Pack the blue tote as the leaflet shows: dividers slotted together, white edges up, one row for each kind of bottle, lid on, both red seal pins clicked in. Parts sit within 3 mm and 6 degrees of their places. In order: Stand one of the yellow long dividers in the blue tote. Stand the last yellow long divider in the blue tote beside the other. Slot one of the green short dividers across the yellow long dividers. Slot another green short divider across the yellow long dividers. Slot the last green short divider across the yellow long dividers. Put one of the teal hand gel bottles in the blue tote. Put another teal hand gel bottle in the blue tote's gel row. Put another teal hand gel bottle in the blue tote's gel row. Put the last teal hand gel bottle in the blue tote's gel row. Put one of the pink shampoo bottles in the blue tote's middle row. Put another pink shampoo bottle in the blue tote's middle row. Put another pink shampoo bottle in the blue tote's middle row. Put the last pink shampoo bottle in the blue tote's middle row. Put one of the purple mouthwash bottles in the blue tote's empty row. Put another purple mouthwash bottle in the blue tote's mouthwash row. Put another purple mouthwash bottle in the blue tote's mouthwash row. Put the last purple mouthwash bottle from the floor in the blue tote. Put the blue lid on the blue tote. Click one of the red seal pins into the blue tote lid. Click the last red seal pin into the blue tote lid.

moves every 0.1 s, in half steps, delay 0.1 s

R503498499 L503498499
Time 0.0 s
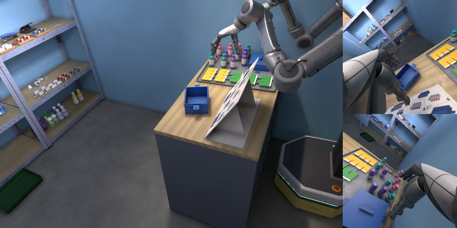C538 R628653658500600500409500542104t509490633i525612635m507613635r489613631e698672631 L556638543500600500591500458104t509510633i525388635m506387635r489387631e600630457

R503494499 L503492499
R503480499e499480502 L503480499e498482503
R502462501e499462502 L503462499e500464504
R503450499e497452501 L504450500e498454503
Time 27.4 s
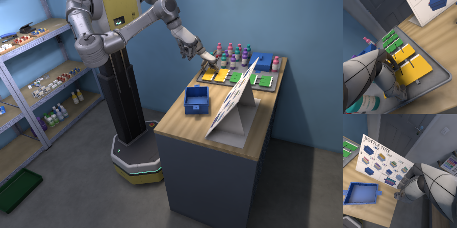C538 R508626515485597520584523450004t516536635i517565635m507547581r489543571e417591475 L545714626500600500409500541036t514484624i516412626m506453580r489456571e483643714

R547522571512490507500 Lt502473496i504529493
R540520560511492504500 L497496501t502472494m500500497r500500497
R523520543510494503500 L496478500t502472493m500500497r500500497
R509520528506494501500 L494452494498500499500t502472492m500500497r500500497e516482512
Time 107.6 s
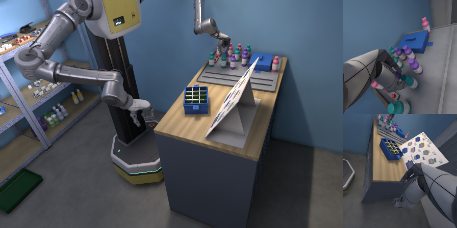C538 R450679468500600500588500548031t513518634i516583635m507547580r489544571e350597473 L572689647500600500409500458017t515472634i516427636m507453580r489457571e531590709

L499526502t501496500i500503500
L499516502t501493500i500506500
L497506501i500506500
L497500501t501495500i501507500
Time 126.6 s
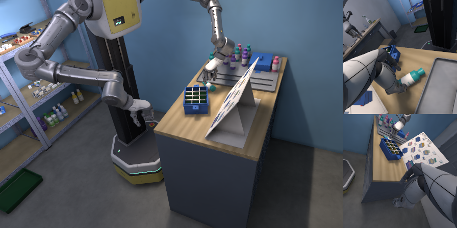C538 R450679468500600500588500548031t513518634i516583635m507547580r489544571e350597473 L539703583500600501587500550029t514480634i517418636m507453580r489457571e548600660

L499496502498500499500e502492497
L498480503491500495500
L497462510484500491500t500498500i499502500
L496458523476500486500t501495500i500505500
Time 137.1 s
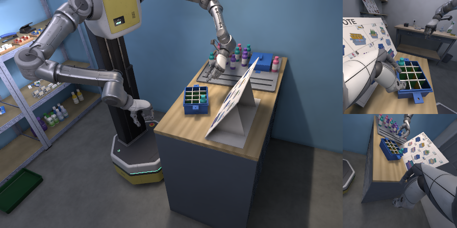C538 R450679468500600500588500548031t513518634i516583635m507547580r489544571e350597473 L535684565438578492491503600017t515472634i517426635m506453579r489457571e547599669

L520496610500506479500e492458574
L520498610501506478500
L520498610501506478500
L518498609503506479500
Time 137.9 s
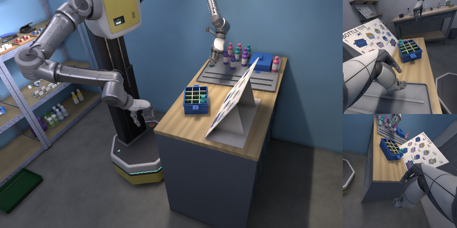C538 R450679468500600500588500548031t513518634i516583635m507547580r489544571e350597473 L545684613467594497500504600017t515472634i517426635m506453579r489457571e537579701

L512498611503506479500
L512498611503506479500
L512500611501504478500
L510502603500504479500
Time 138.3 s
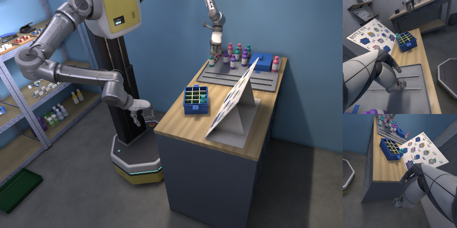C538 R450679468500600500588500548031t513518634i516583635m507547580r489544571e350597473 L549684637483599499505502600017t515472634i517426635m506453579r489457571e529569713

L507504592502504480500
L507508573503504483500
L504514553501504487500
L503512532501504491500
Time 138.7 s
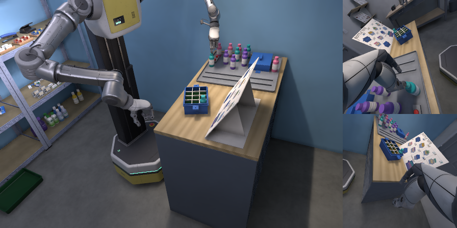C538 R450679468500600500588500548031t513518634i516583635m507547580r489544571e350597473 L551685654497600500508501600017t515472634i517426635m506453579r489457571e524565718

L499506513
hold
hold
hold
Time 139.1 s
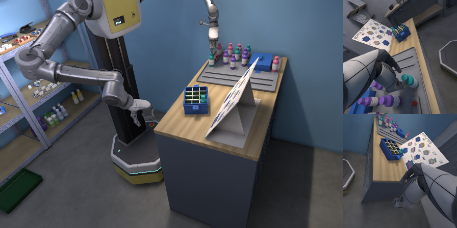C538 R450679468500600500588500548031t513518634i516583635m507547580r489544571e350597473 L552687657500600500509500600017t515472634i517426635m506453579r489457571e524565718

hold
hold
L496500500
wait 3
L499510502
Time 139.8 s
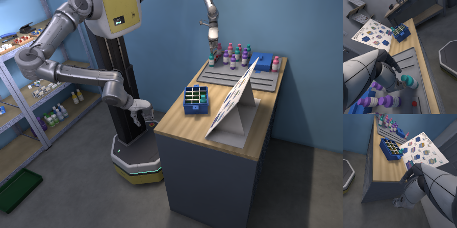C538 R450679468500600500588500548031t513518634i516583635m507547580r489544571e350597473 L551687657500600500509500600017t515472634i517426635m506453579r489457571e524565718

L499522502
L497528501
L497524501t500499500
L497514501t501496500i500503500
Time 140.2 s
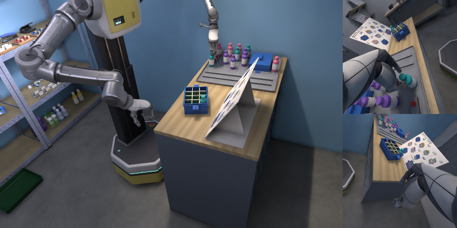C538 R450679468500600500588500548031t513518634i516583635m507547580r489544571e350597473 L551692657500600500509500600017t515472634i517426635m506453579r489457571e525570718

L498506499
Lt501496500i500503500
Lt501497500i500503500
Lt500497500i499503500
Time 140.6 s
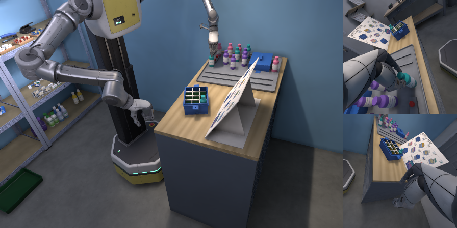C538 R450679468500600500588500548031t513518634i516583635m507547580r489544571e350597473 L552694657500600500509500600011t516468634i517428635m506453579r489457571e525571718

Lt501497500i500504500
Lt500501500i500504500
L497494501t500496499i500505499
L496474495500504500500t501486496i502513496m500500498r500499498e503478495
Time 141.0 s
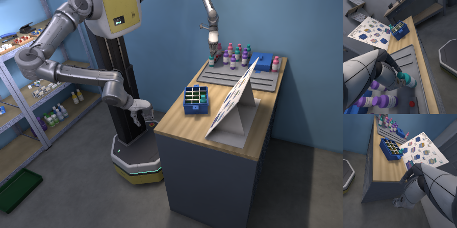C538 R450679468500600500588500548031t513518634i516583635m507547580r489544571e350597473 L552694657500600500509500600010t516467634i517431636m506453580r489457571e525571718

L496454484500508500500t502475491i503521492m500500496r500500497e505464491
L495446456500514500500t503475490i504522491r500500497
L491448428500518500500t503475491i504523491m500500497r500500497
L488460408500520500500t502476491m500500497r500500497
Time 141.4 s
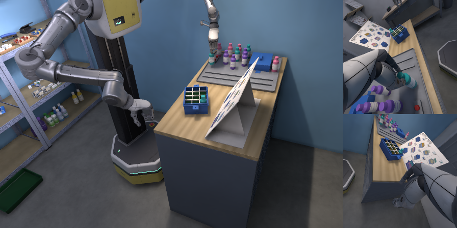C538 R450679468500600500588500548031t513518634i516583635m507547580r489544571e350597473 L551685650500600500517500599006t516464633i517432635m506453576r489457568e527564715

L487474398500518500500t502476491m500500497r500500497
L486482395500518500500t502476491m500500497r500499497
L485484397498518499500t502476491m500500497r500499497
L484482396498516499500t502476491m500500497r500499497
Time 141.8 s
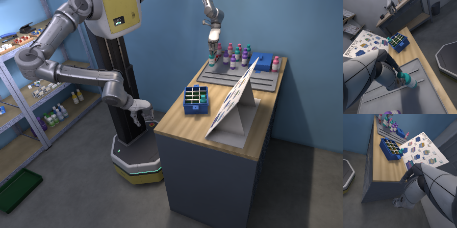C538 R450679468500600500588500548031t513518634i516583635m507547580r489544571e350597473 L549680628500600501531500595006t516464634i517432635m507453572r489456564e533571708

L483482398498516499500t502476491m500500497
L480482399498516499500t502476491m500499497r500499498e538536439
L478482398498518499500t502476491
L476482397500518500500t502476491m500498499r500498499
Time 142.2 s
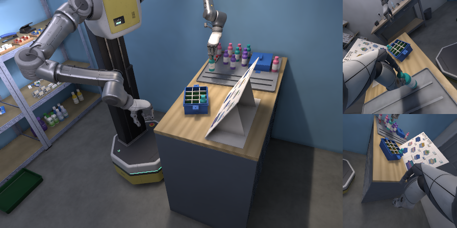C538 R450679468500600500588500548031t513518634i516583635m507547580r489544571e350597473 L545676606500600500542500591007t516464634i517432635m507453568r489455561e540578696

L475484398500516500500t502476491
L472482401498516499500t502476491
L469482401498518499500t502476491
L469482401498518499500t502476491e525528408
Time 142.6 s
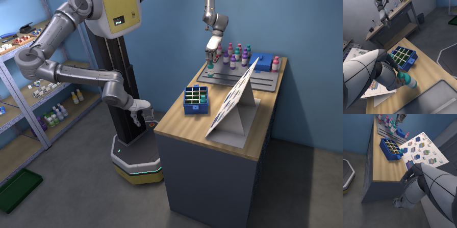C538 R450679468500600500588500548031t513518634i516583635m507547580r489544571e350597473 L540673584500600500554500584007t516464634i517432635m507451568r489453560e547586680

L469484401500516500500t502476491e522524402
L467484400500516500500t502476491e517520402
L464482401498518499500t502476491
L462482405498518499500t502476491
